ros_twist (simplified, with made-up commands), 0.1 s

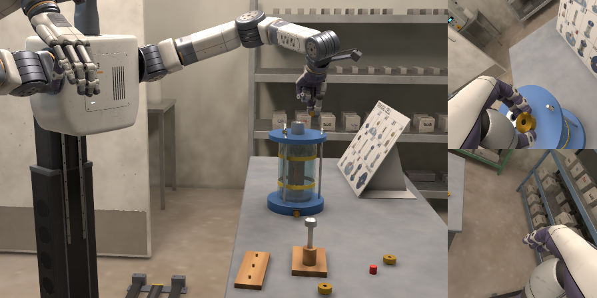R 497 -379 450, 0 0 -100, 100 0 0, 96, tips 15 -12 123, 21 106 124, 4 106 125, -13 107 122, -28 104 102. L 561 416 308, 0 -1 -100, 70 -71 0, 22, tips 15 -26 124, 24 -63 125, 7 -64 125, -10 -42 56, -22 -41 51. Base. Camera 1386 -1022 577, -61 76 -23, 78 63 0

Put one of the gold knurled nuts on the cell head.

right_twist: {linear: {x: 0.000, y: 0.000, z: 0.000}, angular: {x: 0.00, y: 0.00, z: 0.00}}
right_gripper: {position: 0.096}
right_thumb: {thumb_x: 0.000, thumb_y: 0.000, thumb_z: 0.000}
right_index: {index_x: 0.000, index_y: 0.000, index_z: 0.000}
right_middle: {middle_x: 0.000, middle_y: 0.000, middle_z: 0.000}
right_ring: {ring_x: 0.000, ring_y: 0.000, ring_z: 0.000}
right_little: {little_x: 0.000, little_y: 0.000, little_z: 0.000}
left_twist: {linear: {x: -0.013, y: 0.074, z: -0.078}, angular: {x: -0.01, y: -0.03, z: 0.71}}
left_gripper: {position: 0.007}
left_thumb: {thumb_x: 0.000, thumb_y: 0.000, thumb_z: 0.000}
left_index: {index_x: 0.000, index_y: 0.000, index_z: 0.000}
left_middle: {middle_x: 0.000, middle_y: 0.000, middle_z: 0.000}
left_ring: {ring_x: 0.000, ring_y: 0.000, ring_z: 0.000}
left_little: {little_x: 0.000, little_y: 0.000, little_z: 0.000}
cmd_vel: {linear: {x: 0.000, y: 0.000}, angular: {z: 0.00}}
